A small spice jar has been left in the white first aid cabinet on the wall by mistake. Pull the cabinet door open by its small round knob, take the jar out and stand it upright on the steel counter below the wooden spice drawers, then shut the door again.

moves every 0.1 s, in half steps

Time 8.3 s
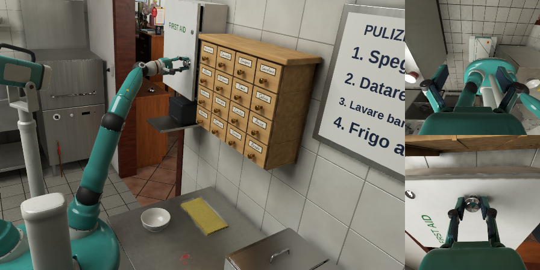C524 R482584642584493553507600503033e415631557 L260654564500600500584500554096e280633507

R417498472
R408498477503496499500
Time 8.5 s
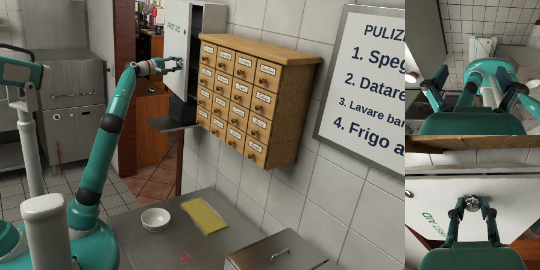C524 R472584639584493553507600503033e416631551 L260654564500600500584500554096e280633507

R406498482
R403498488505496498500
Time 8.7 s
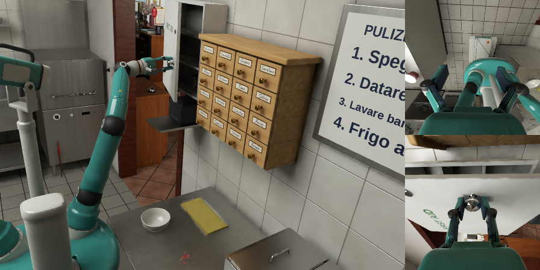C524 R462584636584492554507600503033e419632549 L260654564500600500584500554096e280633507

R403498494505496498500
R402498500503496497500
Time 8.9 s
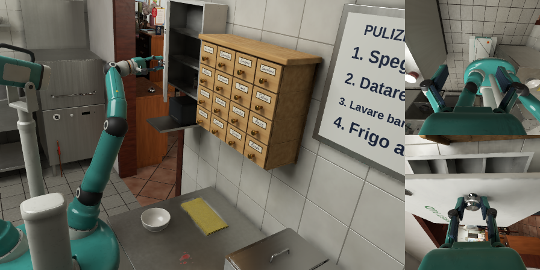C524 R450584635584491554508600504034e421632550 L260654564500600500584500554096e280633507

R402498507505496498500
R403498514506496496500
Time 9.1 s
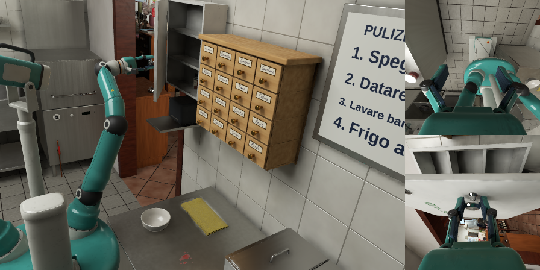C524 R442584636583490555509599504034e419632554 L260654564500600500584500554096e280633507

R403498520506498496500
R403498529506498496500
